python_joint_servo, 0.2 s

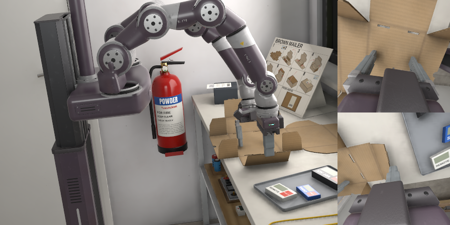R joints 8 53 19 82 1 25 -9, 496 -252 67, 1 1 -100, 0 -100 -1, 0. L joints -19 61 32 56 35 30 -100, 499 -33 18, 0 -30 -95, -100 0 0, 94. Torso joints 784. Base. Camera 160 -1659 676, 2 95 -30, 99 -6 -10
right.servo_j([0.143, 0.933, 0.325, 1.429, 0.015, 0.445, -0.153])
right.gripper.move(0.000)
left.servo_j([-0.337, 1.058, 0.554, 0.984, 0.602, 0.521, -1.753])
left.gripper.move(0.094)
torso.move(0.784)
base.move(0.000, 0.000, 0.000)

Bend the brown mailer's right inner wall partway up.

right.servo_j([0.162, 0.905, 0.355, 1.438, 0.348, 0.454, -0.467])
right.gripper.move(0.005)
left.servo_j([-0.340, 1.082, 0.563, 0.967, 0.619, 0.500, -1.773])
torso.move(0.783)
